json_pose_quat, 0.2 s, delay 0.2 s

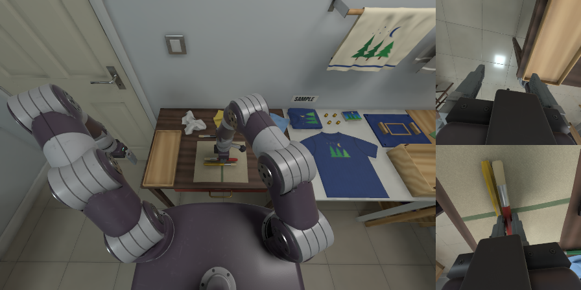R 437 -26 820, 1 0 -100, 100 -2 1, 17. L 376 438 909, 0 0 -100, 0 -100 0, 94. Base. Head 0 57. Camera 13 2 1618, 54 0 -84, 0 -100 0
{"right": {"position": [0.437, -0.026, 0.820], "rotation": [0.003, 0.714, 0.700, 0.002], "gripper": 0.017}, "left": {"position": [0.376, 0.438, 0.909], "rotation": [0.001, 1.000, 0.000, -0.001], "gripper": 0.094}, "base": [0.000, 0.000, 0.000], "head": [0.002, 1.001]}

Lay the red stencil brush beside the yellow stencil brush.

{"right": {"position": [0.437, -0.025, 0.815], "rotation": [0.003, 0.714, 0.700, 0.001], "gripper": 0.011}, "left": {"rotation": [0.001, 1.000, 0.000, 0.000]}}
